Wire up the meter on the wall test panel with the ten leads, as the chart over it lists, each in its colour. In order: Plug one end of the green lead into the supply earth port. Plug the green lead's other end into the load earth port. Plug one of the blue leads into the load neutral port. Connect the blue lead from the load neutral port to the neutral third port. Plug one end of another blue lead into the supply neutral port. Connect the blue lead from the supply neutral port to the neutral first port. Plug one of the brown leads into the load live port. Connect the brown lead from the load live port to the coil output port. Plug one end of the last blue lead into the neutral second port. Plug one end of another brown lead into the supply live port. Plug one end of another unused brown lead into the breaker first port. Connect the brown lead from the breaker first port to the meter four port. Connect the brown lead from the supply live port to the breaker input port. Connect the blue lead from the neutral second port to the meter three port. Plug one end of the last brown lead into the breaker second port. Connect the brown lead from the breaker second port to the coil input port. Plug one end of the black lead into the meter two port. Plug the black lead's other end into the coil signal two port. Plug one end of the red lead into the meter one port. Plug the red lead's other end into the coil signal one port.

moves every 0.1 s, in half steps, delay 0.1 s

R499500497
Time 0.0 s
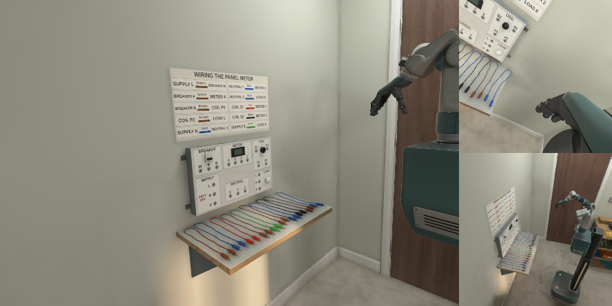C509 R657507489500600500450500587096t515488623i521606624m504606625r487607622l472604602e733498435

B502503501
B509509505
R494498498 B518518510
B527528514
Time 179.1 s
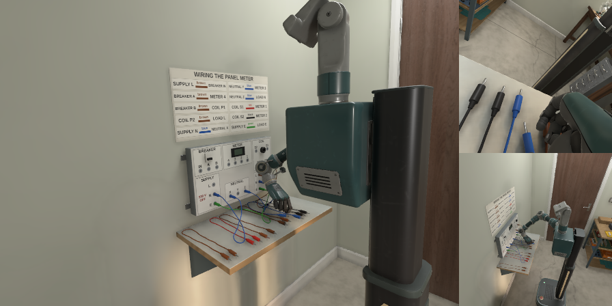C509 R554615510506600506543503410018t517523607i517568608m506544574r490540566l478539560e601522511

R526488467511548491500t500509497i501490496m500500498r500500498l501500498
R527490470511548491500t500504500i500499500m500500501r500501500l501500500
R523492477508550488500t501505499i501496499m500500499r500500499l500500499
R517492485506552487500t500499501i499505502m500500501r500500501l500500501
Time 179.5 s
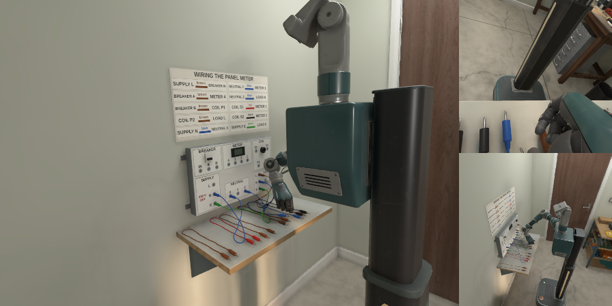C509 R560612504517598510508509401010t517528606i518563607m506543574r490540566l479539559e611519509

R509494494504554486500t500499501
R506496499500554486500
R504498505496552488500
R501500510493552488500
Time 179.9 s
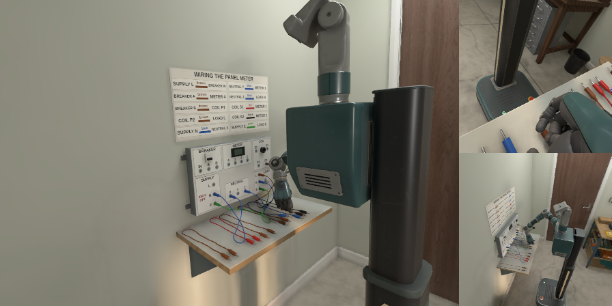C509 R563611503530595503470512406012t517528606i517566608m506543574r490540566l479539560e617519508

R496502517489552488500
R491502521486550488500e494506501
R485504526482548491500
R484504528480546494500
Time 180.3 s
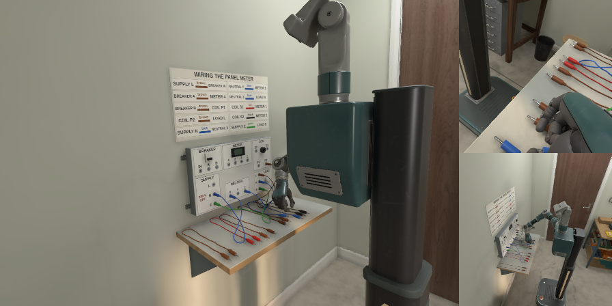C509 R562612506535592482437509423012t517528607i517566608m506543574r490540566l479539560e619521507

R487506523479542496500
R491504518479534498500
R495502508486518500500
R497500501496506499500
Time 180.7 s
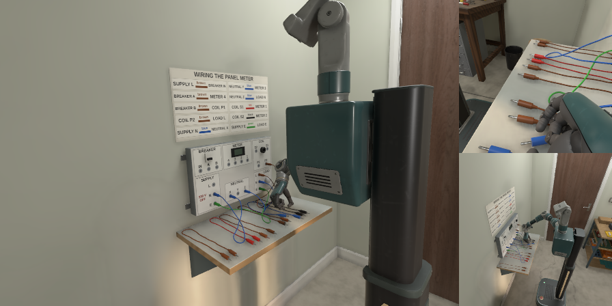C509 R559613510529586458418501443012t517528607i517566608m506543574r490540566l479539560e616525508

R501498496
R502498497
hold
hold
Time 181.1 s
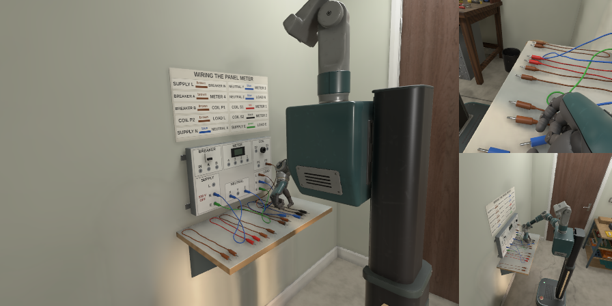C509 R559613510529586457417500444012t517528607i517566608m506543574r490540566l479539560e616525508

R492504495505492503500t500502499i500498499
R486510493511484509500t501505498i501495498m500500498r500500498l500500499
R479514491512480510500t500502499i500498499m500501500r500500499l501500500
R479514491514480512500t501505499i501496499m500500498r500500498l500500498
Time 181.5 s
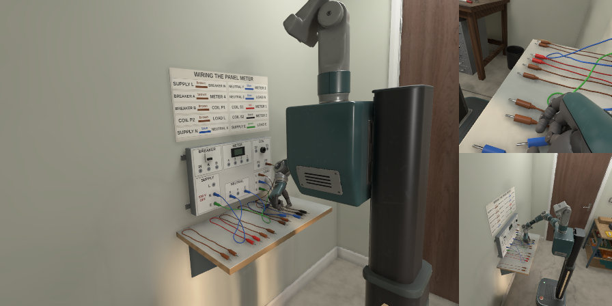C509 R557615510528589464422500438008t518531605i518563607m506543573r490540565l479539559e615526508

R482516491512482510500t500498501i500501501m500500501r500500501l500500501
R486518493512486508500l500500501
R492518495507492504500
R498518496
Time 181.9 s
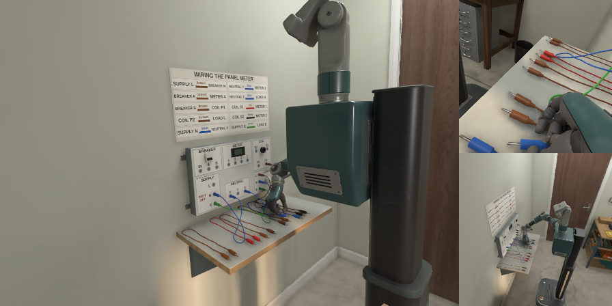C509 R553619509526593475430500429009t518530606i518564607m506543574r490540566l479539560e612527508

R499516497
R499512497t500502500i500498500
R499508497t500505500i500496500
Ri500495500
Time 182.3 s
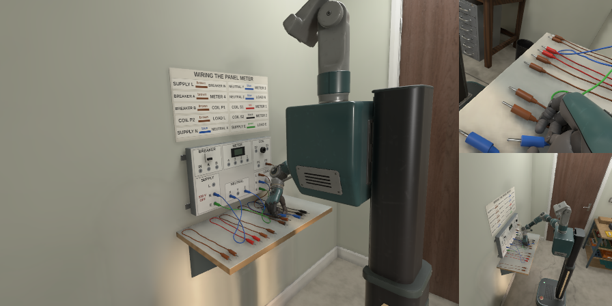C509 R553622509526593475430500428008t518530606i518563607m506543574r490540566l479539560e611529509

R501502498i501495500
Rt500502500i501495500
Rt499500499i500498499
Rt500505498i501494497m500500498r500500498l500500498
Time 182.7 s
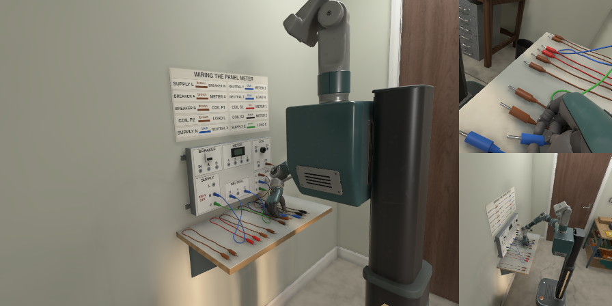C509 R553622509526593475430500428003t518533606i519559608m506543574r490540566l479539560e610529509

Rt501509496i502490495m500500497r500500497l501500497
Rt501513494i502488494m500500497r500500497
Rt502517491i503485491m500500497r500500497l501501497
R501500496t501518490i503485491m500500497r500500497
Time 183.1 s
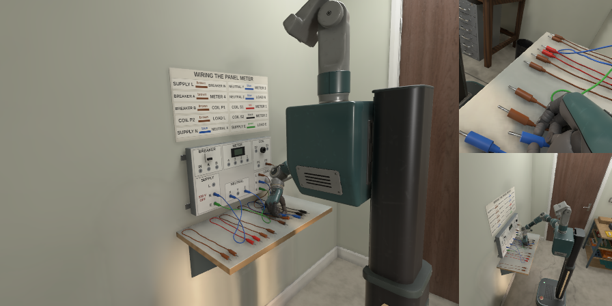C509 R553622509526593475430500428001t518534606i519556607m506543571r490540563l479539557e610529509

Ri503484491m500500497r500500497l500500498
Rm500500497r500500497l500500498
Rt501518489m500500497l500500498
Rm500500497r500501497l500501498
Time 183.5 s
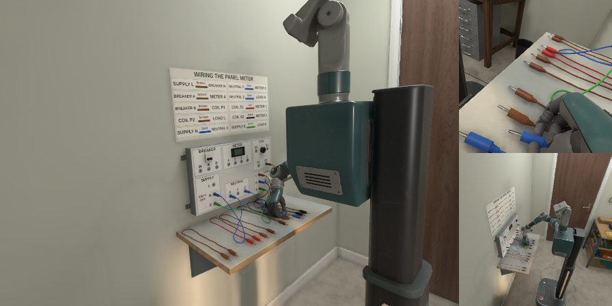C509 R553622509526593475430500428000t519535606i519556607m507544567r490540559l479540554e610529508

hold
Ri503483490m500501498l500501498
hold
Rm500501498r500501499l500501499
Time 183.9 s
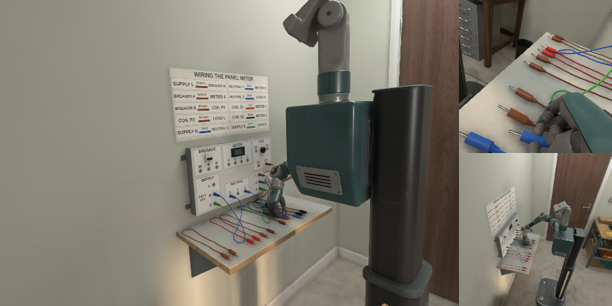C509 R553622509526593475430500428000t519535606i519556607m507544564r490541557l478541552e611529508

hold
hold
R501492498t502521486i504481487r499502499
R501482498503498499500t503523485i505479486
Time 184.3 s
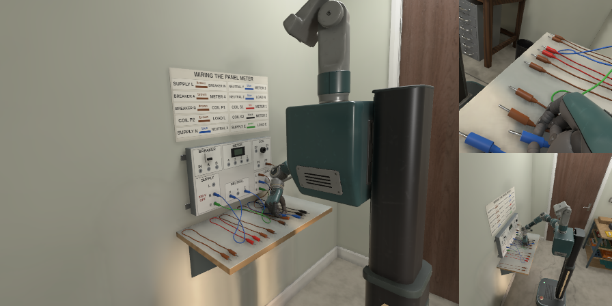C509 R553622509526593475430500428000t518535606i519556607m507545562r490542556l478542551e611529508

R501472496t502522486i504480486
R500466493506496499500t501518490i503484490r500501499l500500499
R498466492513488494500t501514493i503487493m500501499
R498468492520480492500t501512494i502489494
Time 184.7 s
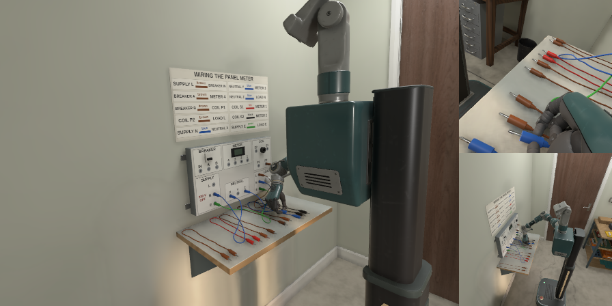C509 R553616509527594479432503426000t518535607i519556608m507545562r490543555l478542550e613526508

R495468489525474490500e489460505
R493468488531468489500m500500501
R491468489533462490500t501514492i501488493r500500501l501500501
R488468490532460495500t501512493i500489494
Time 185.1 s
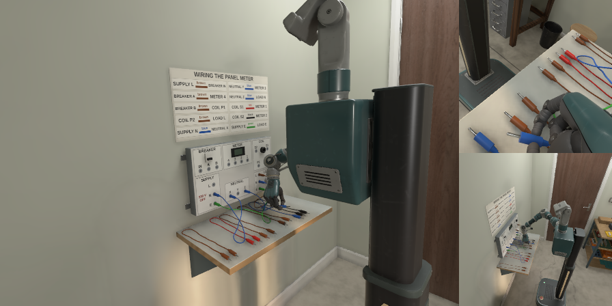C509 R552610509535593506450524417002t518535607i521556608m506546562r490544555l478542550e611517509

R485466490530458498500
R485466490529458500500
R484468492528456504500e496490499
R483470493526456508500
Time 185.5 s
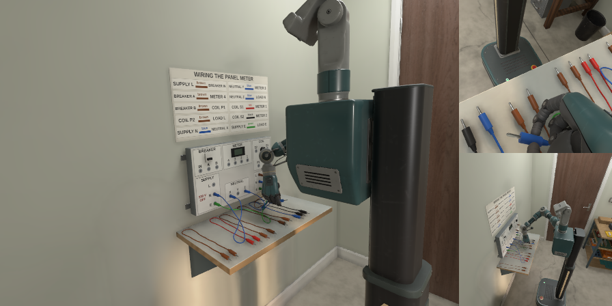C509 R549602509529588537478544413001t518535607i522556608m506546562r490544556l478542551e608510510

R480470494521454509500
R477470495517452511500
R474474495514452512500
R473476497511452512500
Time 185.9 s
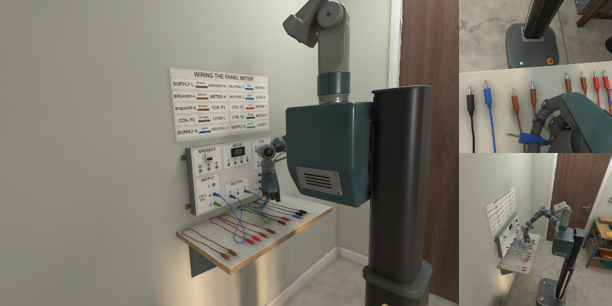C509 R543596509505583556505556417001t518535607i522556608m506546562r490544556l478542551e608508510

R472480499507450512500
R471482500503450509500
R468484501503448507500e493490500
R467488500503448502500
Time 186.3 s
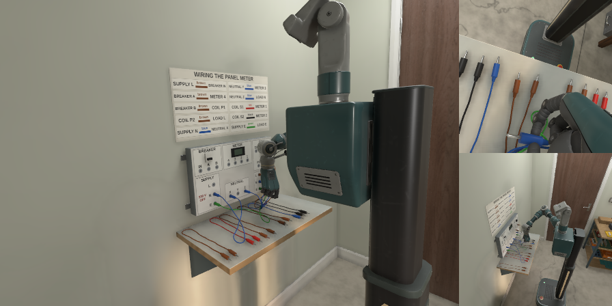C509 R536592509478580556530560426001t518535607i522556608m506546562r490544556l478542551e609507509

R466494501504448501500t503513493i499489493
R467498502506450499500
R466500504511450498500
R466504504514450500500
